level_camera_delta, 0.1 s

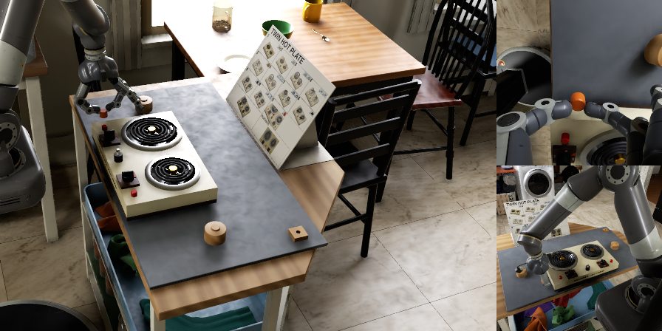R -351 1107 1726, 10 99 -9, 90 -5 44, 16, tips 0 -22 158, 30 113 166, 0 17 160, -30 105 171. Base. Camera 2050, 5 59 80, 100 -8 0

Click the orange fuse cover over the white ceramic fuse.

R508466478500500500485t500510495i500495504m500483491r500496502
